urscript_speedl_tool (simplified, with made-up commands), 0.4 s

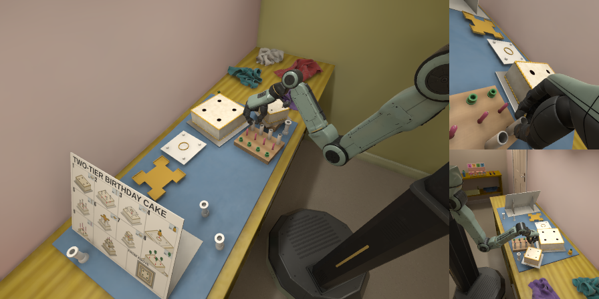R 139 692 786, -3 100 1, -99 -3 16, 7, tips 20 43 148, 31 69 150, 7 69 149, -14 49 76. Base. Camera 790, 0 75 66, 100 1 0

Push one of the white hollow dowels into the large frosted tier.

speedl(in_tool([0.004, 0.006, -0.076, 0.00, 0.00, 0.00]), a=5)
rq_move(255)
set_thumb([0.000, 0.000, 0.000])
set_index([0.000, -0.003, -0.001])
set_middle([0.000, -0.003, 0.001])
set_ring([0.000, 0.003, -0.006])
set_base([0.000, 0.000, 0.000])
